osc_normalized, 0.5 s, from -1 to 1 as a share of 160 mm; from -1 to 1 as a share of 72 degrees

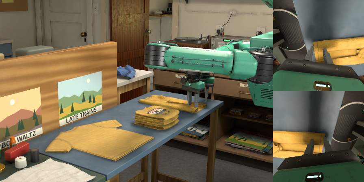R 444 -62 40, 0 8 -100, -96 -27 -2, 32. L 440 53 45, 1 -9 -100, 96 -27 4, 34. Base. Camera -327 1707 579, 54 -80 -25, -83 -56 1

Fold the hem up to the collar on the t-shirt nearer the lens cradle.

[0.007, 0.002, -0.079, 0.000, 0.000, 0.000, 0.41, 0.029, 0.017, -0.095, 0.000, 0.000, 0.000, 0.39, 0.000, 0.000, 0.000]
